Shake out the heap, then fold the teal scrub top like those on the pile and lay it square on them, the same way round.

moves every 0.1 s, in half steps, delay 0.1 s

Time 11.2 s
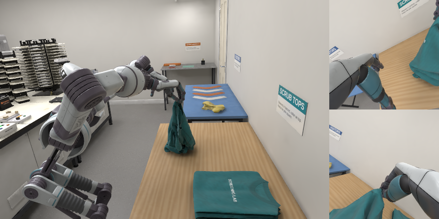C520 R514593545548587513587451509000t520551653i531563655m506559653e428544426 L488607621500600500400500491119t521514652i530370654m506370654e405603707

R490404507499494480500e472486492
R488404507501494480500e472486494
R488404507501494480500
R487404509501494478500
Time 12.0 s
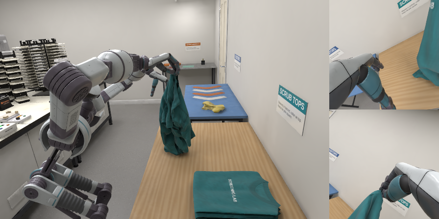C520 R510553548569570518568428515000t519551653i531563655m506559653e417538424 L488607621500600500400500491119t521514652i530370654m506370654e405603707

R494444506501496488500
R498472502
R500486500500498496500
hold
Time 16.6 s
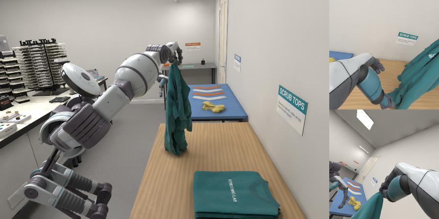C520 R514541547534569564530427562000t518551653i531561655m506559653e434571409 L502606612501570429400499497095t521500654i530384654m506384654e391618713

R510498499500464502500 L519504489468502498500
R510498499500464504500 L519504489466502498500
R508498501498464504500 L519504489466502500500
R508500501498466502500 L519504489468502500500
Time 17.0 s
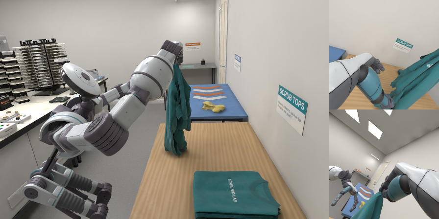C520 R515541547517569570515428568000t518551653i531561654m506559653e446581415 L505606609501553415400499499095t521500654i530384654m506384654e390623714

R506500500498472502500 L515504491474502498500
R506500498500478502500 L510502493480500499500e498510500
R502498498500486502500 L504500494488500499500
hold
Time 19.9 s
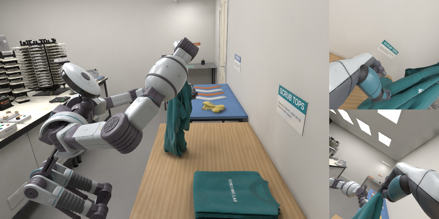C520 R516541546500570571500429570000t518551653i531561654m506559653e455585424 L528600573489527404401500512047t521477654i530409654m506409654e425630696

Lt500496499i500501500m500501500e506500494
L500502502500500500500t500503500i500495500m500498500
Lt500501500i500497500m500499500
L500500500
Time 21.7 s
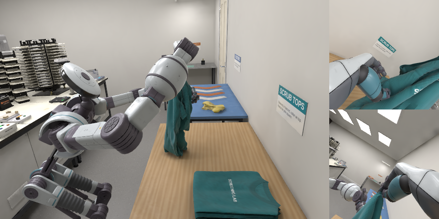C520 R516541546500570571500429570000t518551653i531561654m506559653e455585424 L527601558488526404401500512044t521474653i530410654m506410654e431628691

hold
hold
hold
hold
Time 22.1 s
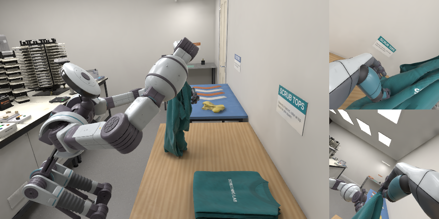C520 R515541547500570571500429570000t518551653i531561654m506559653e455585424 L527601557488526404401500512044t521474653i530410654m506410654e432628691

hold
hold
hold
hold
hold
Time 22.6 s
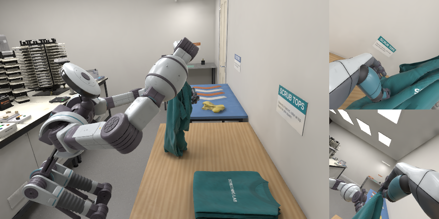C520 R515541547500570571500429570000t518551653i531561654m506559653e455585424 L527601557488526404401500512044t521474653i530410654m506410654e432628691

hold
Lt500501500i500499500m500499500
L496500498t500504500i500496500m500496500
L492500497t500505500i500495500m500495500
L488500495500502500500
L487500491500504500500
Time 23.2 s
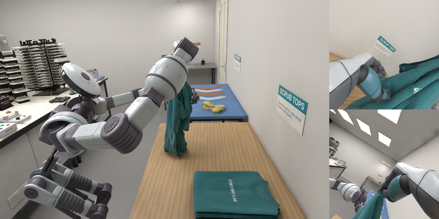C520 R516541547500570571500429570000t518551653i531561654m506559653e455585424 L527601557488526404401500512050t521477653i530407654m506407654e432628691

L491500485500510500500
L495500482500514500500
L499500484500514500500
L501500488500510500500
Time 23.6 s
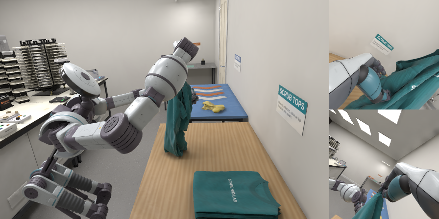C520 R515541547500570571500429570000t518551653i531561654m506559653e455585424 L524601555482526405402500518053t521479653i530405654m506405654e434630689

hold
hold
hold
hold
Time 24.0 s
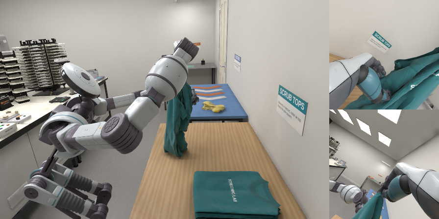C520 R516541547500570571500429570000t518551653i531561654m506559653e455585424 L524601553478526406403500523054t521479653i530405654m506405654e436632687

L500500500
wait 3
Lt500496500i500502500m500502500
Lt500494500i500504500m500505500
hold
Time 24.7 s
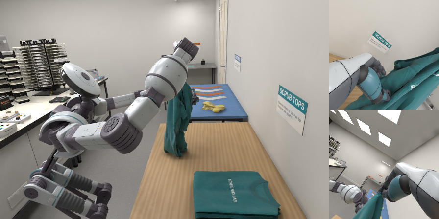C520 R515541547500570571500429570000t518551653i531561654m506559653e455585424 L524601553478526406403500523053t521478653i530405654m506405654e436632687

Lt500496500i500504500m500505500
Lt500497500i500504500m500504500
Lt500497500i500504500m500504500
Lt500497500i500504500m500504500
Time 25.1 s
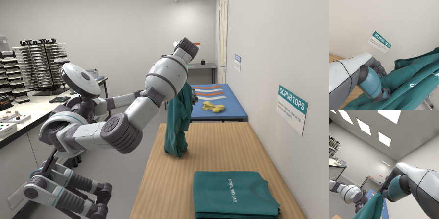C520 R515541547500570571500429570000t518551653i531561654m506559653e455585424 L524601553478526406403500522041t521473653i530410654m506411654e436632687

Lt500497500i500504500m500504500
Lt500496500i500504500m500504500
Li500504500m500504500
Lt500496500i500504500m500504500
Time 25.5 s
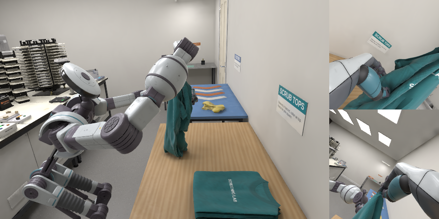C520 R515541547500570571500429570000t518551653i531561654m506559653e455585424 L524601553478526406403500522033t522469653i530415654m506416654e436632687

Lt500496500i500504500m500504500
Lt500496500i500504500m500504500
Lt500496500i500504500m500504500
Lt500496500i500504500m500504500
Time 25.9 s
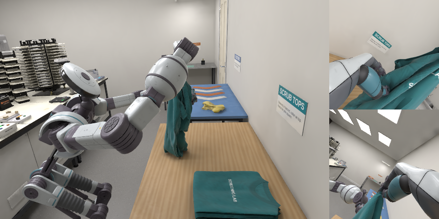C520 R515541547500570571500429570000t518551653i531561654m506559653e455585424 L524601553478526406403500522024t522465653i530420654m506421654e436632687

Lt500496500i500504500m500505500
Lt500496500i500504500m500505500
Lt500496500i500504500m500505500
Lt499496500i500504500m500505500
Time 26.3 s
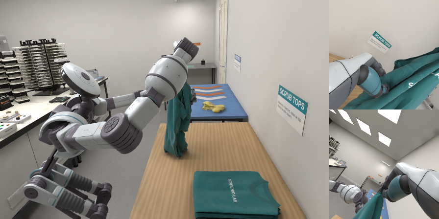C520 R515541547500570571500429570000t518551653i531561654m506559653e455585424 L524601553478526406403500522014t522460653i530425654m506427654e436632687

Lt499496500i500504500m500505500
Lt500496500i500504500m500505500
Lt500495500i500505500m500505500
Lt500495500i500505500m500505500
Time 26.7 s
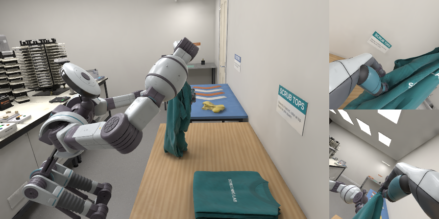C520 R515541547500570571500429570000t518551653i531561654m506559653e455585424 L524601553478526406403500522004t521456653i530430654m506432655e436632687

Lt500495500i500505500m500505500
Li500506499m500505499
Lt500497499i500507499m500505499
Lt500492498i500505499m500504498
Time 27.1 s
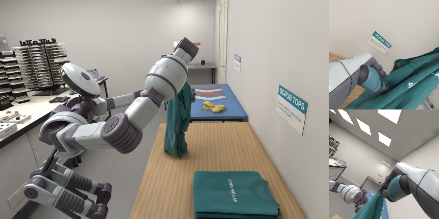C520 R515541547500570571500429570000t518551653i531561654m506559653e455585424 L524601553478526406403500522001t521455655i530433655m506435656e436632687

Lt502477493i499513495m500508496
Lt504464486i499520491m501512494
Lt505457481i499525488m501515492
hold
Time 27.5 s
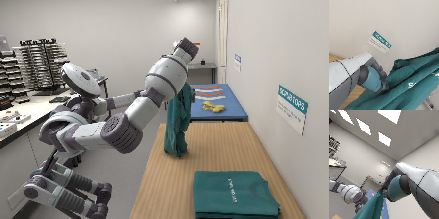C520 R515541547500570571500429570000t518551653i531561654m506559653e455585424 L524601553478526406403500522000t521455655i530435655m505436656e436632687

hold
hold
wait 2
R500500496498502502500 L497488514504498498500
R501498492496504502500 L494474530508494497500
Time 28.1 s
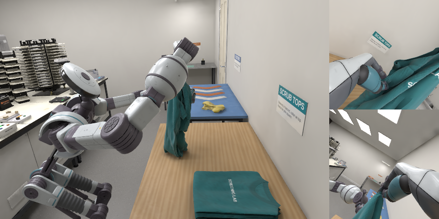C520 R515541547500570571500429570000t518551653i531561654m506559653e455585424 L524601553478526406403500522000t520455654i529435655m502437656e436632687

R499498488496506504500 L489454549514488495500e468444534
R497496486496508504500 L484444559518486493500e461434538
R499498482496510506500 L484438567521484491500e458436537
R501498480496512506500 L486440569521484491500e458440531
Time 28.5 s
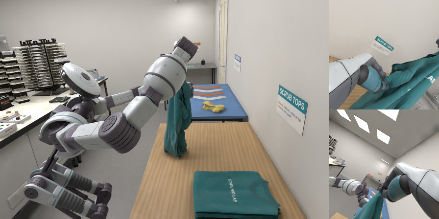C520 R516541545501572569505431572000t518551653i531561654m506559653e453584422 L523594562486534407401501516000t520455654i529435655m502437656e430623692

R501500482496512506500 L486438569521484491500
R501498482496510506500 L486438567521484491500
R501500482494510506500 L486442567521484491500
R501498482494510506500 L488438563521484491500
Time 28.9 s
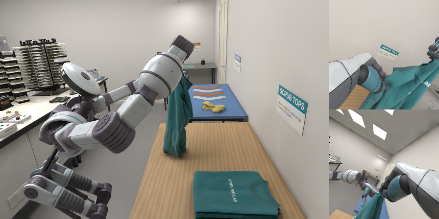C520 R516541541504574567513433573000t518551653i531561654m506559653e449581418 L520582576498547412400506505000t520455655i529435655m502437656e422612698

R499500486495512508500 L487428549523484489500e478446507
R499500488497514510500 L486418531525484486500e488436497
R499500488499514512500 L485410515525484482500e499434488
R501502488499516512500 L485408509525484482500e503438484
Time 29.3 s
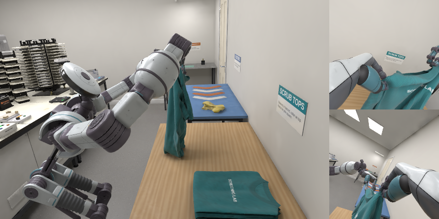C520 R516541538505577564522437574000t518551653i531561654m506559653e446579416 L518568587512560421401513495000t520455655i529435655m502437655e417602700

R501502492497516512500 L488404505525484480500e503436482
R498502494497516510500t507536483 L488408507525482480500e506432476
R498500494497514510500 L487408509525482482500e504434476
R499502492497514512500 L486408507523484481500e504436474
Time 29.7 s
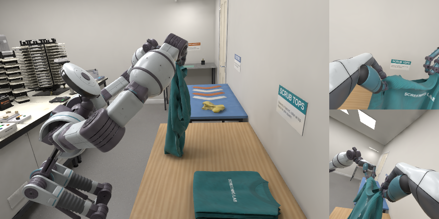C520 R516541536505578563535440572000t519551653i531561655m506559653e442576413 L516550589529570434405528488000t520455655i529435655m502437655e418589696

R498502494499516514500m501490495 L488408503523484479500e518450467
R500506498499516514500 L488410497523484479500e535466460
R499510510501516520500 L491414481521486479500e545468451
R501518522502514526500 L492418465519490479500e548464443
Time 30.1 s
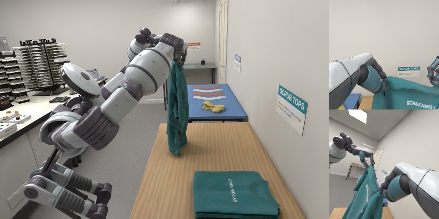C520 R516542535504579561548444568000t519551653i531561654m509560654e438573411 L514532591545575450411542483000t520455655i529435655m503437655e422579690

R498520530504514528500 L495420456519492479500e548464439
R498522530504514528500 L493420455519492479500e548466435
R496520528504514528500 L493420455520492477500e542462435
R498522528504514528500 L493422455518492477500e538466436
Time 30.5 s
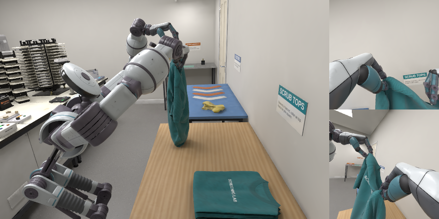C520 R515545540496578563564454561000t520551653i531561654m509560654e437569413 L513515584557573464419556485000t520455655i529435655m503437655e431571678

R499516522505512522500 L494434464513492481500e534474442
R499512518503510516500 L496452474511494487500e523480457
R499508510501506510500 L499476486
hold
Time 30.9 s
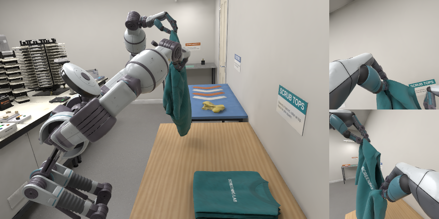C520 R515549544488575566576464554000t520551653i531561655m509559654e436567414 L512502577568569475427567488000t520455655i529435655m503437655e438565667

L500500502500500498500
L500500502
hold
hold
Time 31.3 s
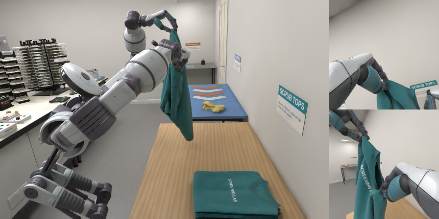C520 R514549545488574566577465554000t520550653i531561655m509559654e436566414 L512501576569568476428568488000t520455655i529435655m503437655e438565666

hold
hold
hold
Rt506535484i497479490m497490494
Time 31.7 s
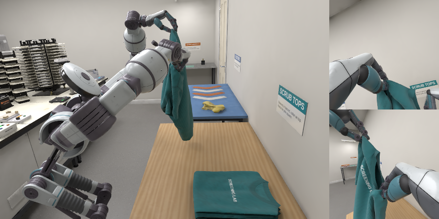C520 R515549545488574566577465554000t520550653i531561655m509559654e436566414 L512501576569568476428568488000t520455655i529435655m503437655e438565666

Rt504518492i499495498m497502498
Rt502490499i500516501m499521502
Rt503476500i499526501m500530502
Rt504474501i498526500m499522502
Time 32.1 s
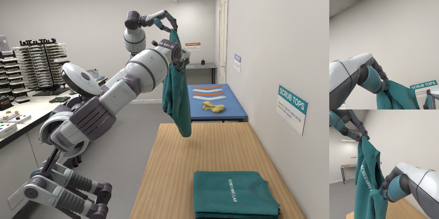C520 R515549545488574566577465554000t518551652i531565655m506563653e436566414 L512501576569568476428568488000t520455655i529435655m503437655e438565666

Rt501478501i498520499m500515500
Rt500491500i499508498
Rt499498500i500502499
hold
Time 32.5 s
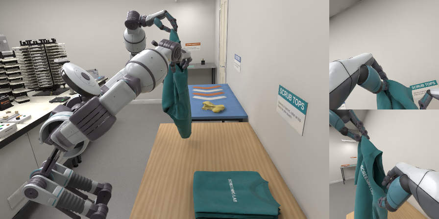C520 R515549545488574566577465554045t522525653i529591655m506589655e436566414 L512501576569568476428568488000t520455655i529435655m503437655e438565666

hold
hold
hold
hold
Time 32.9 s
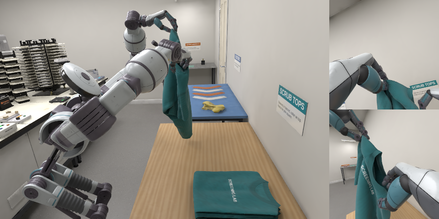C520 R515549545488574566577465554045t521525653i530591654m506591655e436566414 L512501576569568476428568488000t520455655i529435655m503437655e438565666

R499500486502502504500
R496498472505506510500t500498500i500502500m500503499
R495496452509512519500
R494498439511516523500
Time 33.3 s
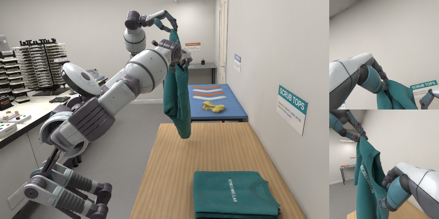C520 R514549543486573567579467552046t521525653i530591654m506591655e435567413 L513501577569568476428568488000t520455655i529435655m503437655e438565666

R496510444513516523500
R499524458517514523500t500499500
R504542474519512523500
R507554484521512521500
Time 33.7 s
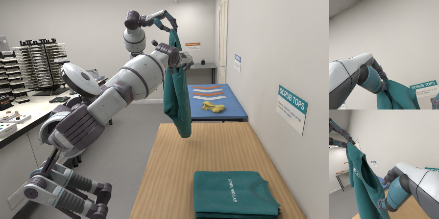C520 R513550533483564575588476540049t521523653i530593654m506593654e428570405 L512501576569568476428568488000t520455655i529435655m503437655e438565666

R507558488523512522500
R505556486523512522500
R503558486523512522500
R503558488523510522500
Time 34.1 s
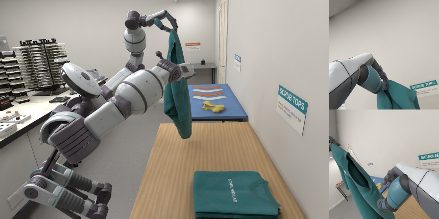C520 R515561530481549585594485530050t521523653i530593654m506594654e424578399 L513501576569568476428568488000t520455655i529435655m503437655e438565666

R505560488521510521500
R507556490521510519500
R505546490517510515500
R500534494513508513500
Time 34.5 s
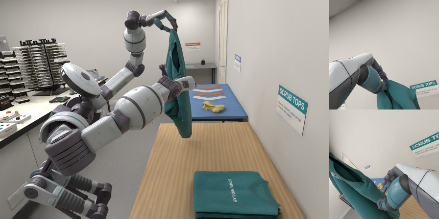C520 R516572528482533593598495521050t521523653i530593654m506594654e421585394 L512501576569568476428568488000t520455655i529435655m503437655e438565666

R500518496
hold
R500500500500500500500
hold
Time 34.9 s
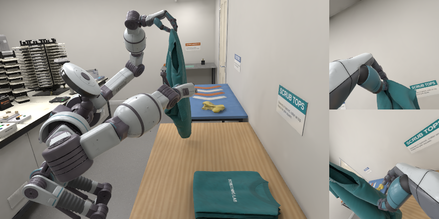C520 R516576527483526595599500517050t521523653i530593654m506594654e420588392 L512501576569568476428568488000t520455655i529435655m503437655e438565666

R500500500
hold
hold
hold
